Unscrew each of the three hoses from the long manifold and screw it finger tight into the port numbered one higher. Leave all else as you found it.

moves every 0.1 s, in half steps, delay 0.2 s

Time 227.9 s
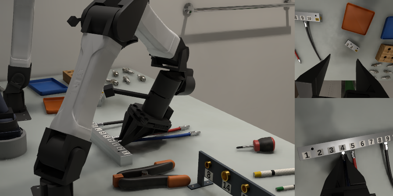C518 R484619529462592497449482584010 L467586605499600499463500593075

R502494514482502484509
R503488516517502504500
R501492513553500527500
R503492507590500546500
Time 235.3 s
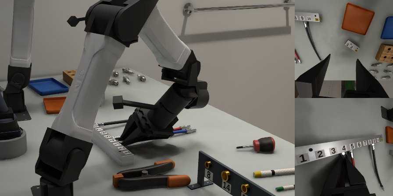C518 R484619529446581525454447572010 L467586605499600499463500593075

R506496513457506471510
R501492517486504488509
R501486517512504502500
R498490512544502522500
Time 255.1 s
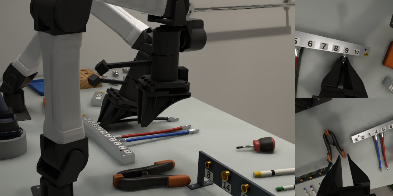C518 R498594497496600500463499593021 L468618559458590495449481584020

L505490496417500453500
L504490500393498439500
L504490500389498435500
L502490499412498447500
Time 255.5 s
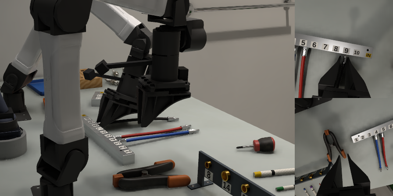C518 R498594497496600500463499593021 L469618558472590468449514585019

L497490499444500465487
L498490501471500482500
hold
L498492501
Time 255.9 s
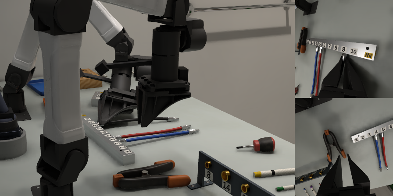C518 R498594497496600500463499593021 L470617558495570429459563566010

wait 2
L497502499504500500500
L497510497517500508500
L496512502551500528500
L497512503588502547500
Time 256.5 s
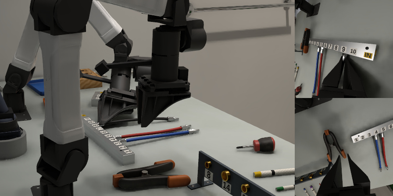C518 R498594497496600500463499593021 L470617558496569428460565564010

L496512506614502562500
L494508507616500563500
L494506507592502547500
L498504505558500529510
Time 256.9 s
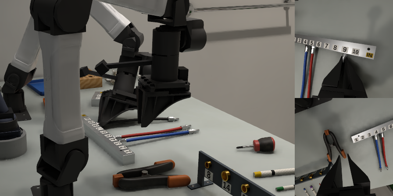C518 R498594497496600500463499593021 L469618558477588459450525583010

L498496501523502512509
L502488499494502496500
L503492497455502476500
L503492497417500453500
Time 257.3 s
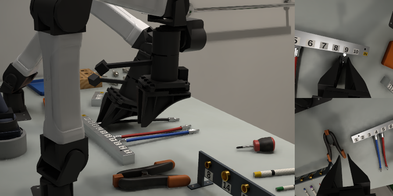C518 R498594497496600500463499593021 L469618559458591495449481584020

L502492499391498438500
L505490496389496435500
L502492495412498447500
L498492496445500467487
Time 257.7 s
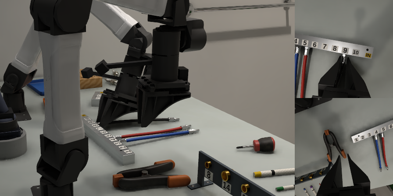C518 R498594496496600500463499593021 L469618559476589460449523583019

L498500501479500487500
L496506502508500503500
L497510503547500523500
L496512506584502544500
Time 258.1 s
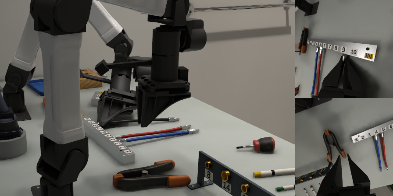C518 R498594497496600500463499593021 L469618558495570429459563566010

L497510508613502560500
L495508509616500563500
L497504508593502549500
L499500507558500529510
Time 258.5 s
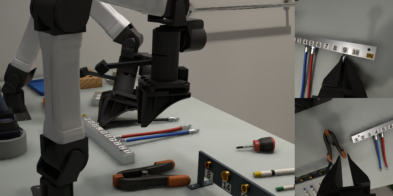C518 R498594497496600500463499593021 L469618558478588459450526582010

L499492503522502510509
L502484499494502496500
L505488496454502474500
L505488496417500453500
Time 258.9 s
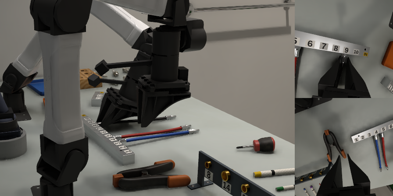C518 R498594496496600500463499593021 L468618559458590495449481584019

L502490499393498437500
L504490498389498435500
L503492497412498447500
L499494498444500465487
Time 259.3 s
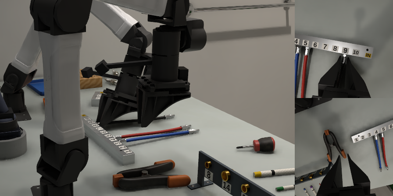C518 R498594496496600500463499593021 L469617558476589461449523583019

L500500500478500485500
L498508501508500503500
L497510503548500525500
L498512505585500546500
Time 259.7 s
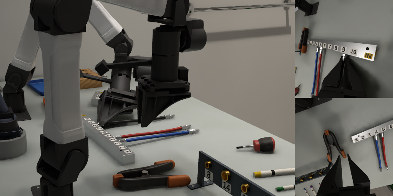C518 R498594496496600500463499593021 L469617558495570429459563566010

L497512508610500559500
L497510508614500562500
L497506508593502549500
L499504507561500530510
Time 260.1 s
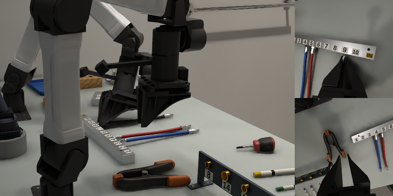C518 R498594496496600500463499593021 L469618558478588459450526583010

L501494502524502511509
L503486501493502494500
L504490498454502474500
L506494498417500453500
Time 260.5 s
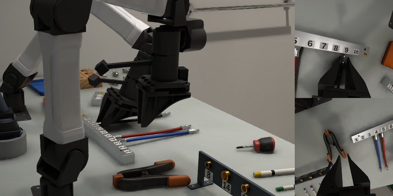C518 R498594496496600500463499593021 L469618559458591496449480584019

L506492498391498438500
L507490497386498433500
L503490497412498447500
L498494496444500465487
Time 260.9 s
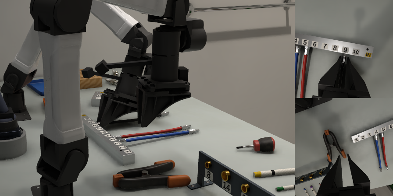C518 R498594496496600500463499593021 L469618559476589460449523583019

L497500499479500487500
L496508500508500503500
L496512502548500525500
L494512502587502545500
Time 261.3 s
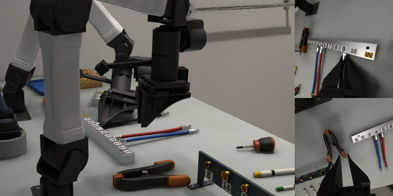C518 R498594496496600500463499593021 L470618558495570429459564565010

L495512504613502560500
L494508507615500564500
L494506507590500548500
L496502506558500529510
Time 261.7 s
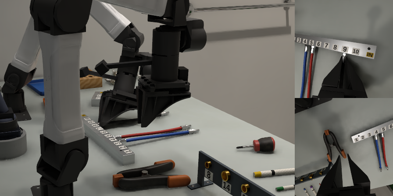C518 R498594496496600500463499593021 L469618558477589460450525583010

L498494501522502510509
L499486498494502496500
L503488497454502474500
L503490497417500453500
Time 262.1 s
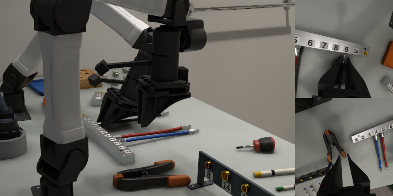C518 R498594496496600500463499593021 L469618559458591495449481584019

L504490498393498439500
L505492496387498435500
L500492496412498448500
L497492499442500466487
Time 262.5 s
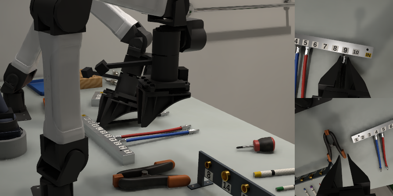C518 R498594496496600500463499593021 L469617558476589460449523583019

L499492503471498482500
hold
L500492500
hold
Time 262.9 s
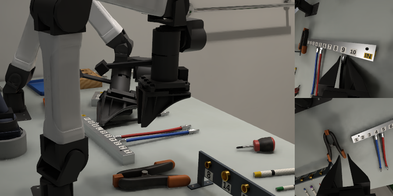C518 R498594496496600500463499593021 L469617558495569428459564565019

hold
hold
hold
hold
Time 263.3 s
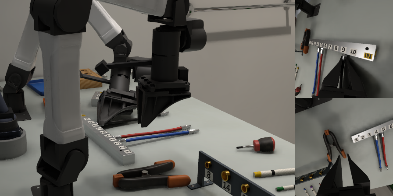C518 R498594496496600500463499593021 L469617558496568427459565564010

hold
L497502499504500500500
L497510499518500507500
L499512503553500527500
L498514505590502546500
L497512508613502560500
L495510509616502561500
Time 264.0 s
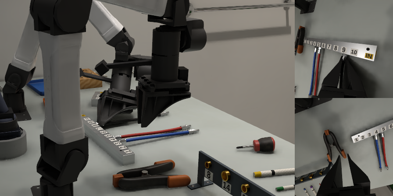C518 R498594496496600500463499593021 L469618558489578438455551573010

L497506508592502547500
L499504507561502530510
L502494504524502511509
L505486502494502496500
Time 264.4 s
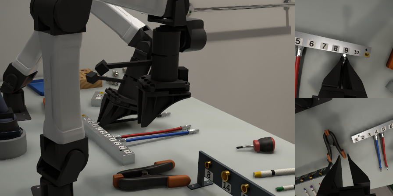C518 R498594496496600500463499593021 L468618558460591490448486584010

L506490499454502474500
L506492499416500451500
L504492500393498437500
L506492498388498433500
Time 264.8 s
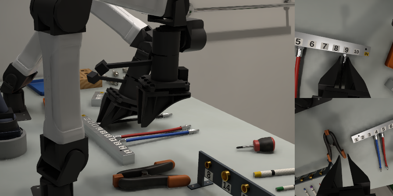C518 R498594496496600500463499593021 L469618558463591483449496586019

R501500497501502497500 L504492494412500447500
L498494496444500465487
L499500498479498487500
L497508499508500503500
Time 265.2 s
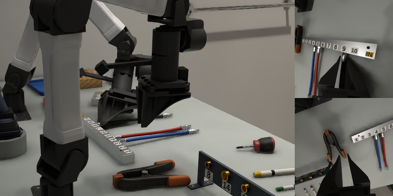C518 R498595496497600500463499593021 L470618558493573432457559569019

L496512502548500525500
L495512504587502545500
L496510506611502561500
L495508509614502562500
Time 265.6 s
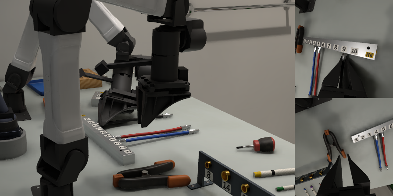C518 R498595496497600500463499593021 L469618558489579439455551573010

L495504509592502547500
L497502508560502529510
L499494503524502511509
L501486502494502496500
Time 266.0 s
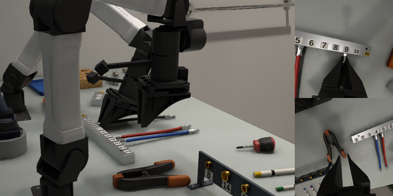C518 R498595496497600500463499593021 L469619559460591490448486585010

L503490497455500476500
L505492496417500453500
L504490498393498437500
L505490496389498435500
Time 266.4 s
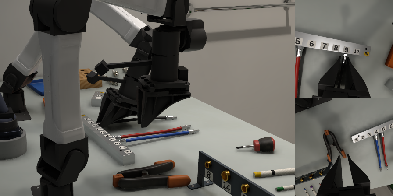C518 R498595496497600500463499593021 L469618558464592483449496586019

L502490495412500448500
L498494496444500465487
L498500501478500485500
L498508501508500503500
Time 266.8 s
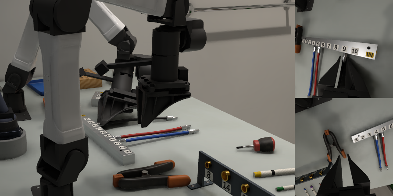C518 R498595496497600500463499593021 L470617558493574433457559569019

L497510503548500525500
L498512505585500546500
L497512508611500561500
L497508508616500561500
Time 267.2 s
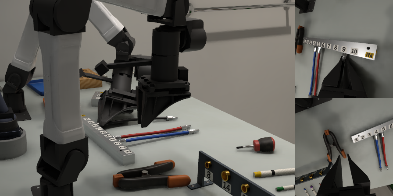C518 R498595496497600500463499593021 L469618558489578439455551573010

L497504508592502547500
L499502507560502529510
L501492502524502511509
L503484501494502496500
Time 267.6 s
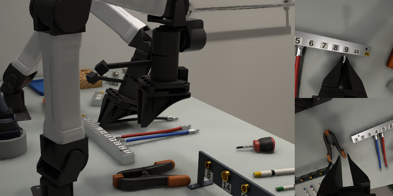C518 R498595496497600500463499593021 L469619559460591491449486585010

L503488497454500474500
L503492497417500453500
L504490498391498438500
L506490498386498433500
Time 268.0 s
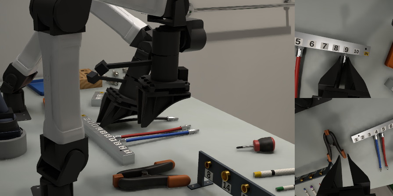C518 R498595496497600500463499593021 L469618558464592483449495586019

L503492497412498447500
L498494496444500465487
L498500501478500485500
L498506501508500503500
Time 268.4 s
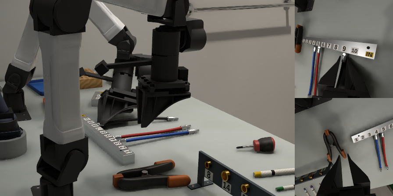C518 R498595496497600500463499593021 L469617558493574433457559569019

L497510503548500525500
L498510505587502545500
L499510507610502559500
L498508510616502561500
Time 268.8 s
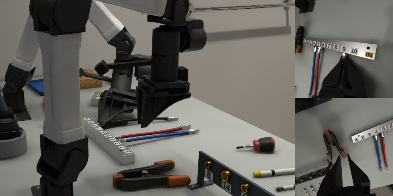C518 R498595496497600500463499593021 L469618558489579439455551573010

L499504509590502548500
L501502508558502529510
L502492504524502509509
L502484499493502494500
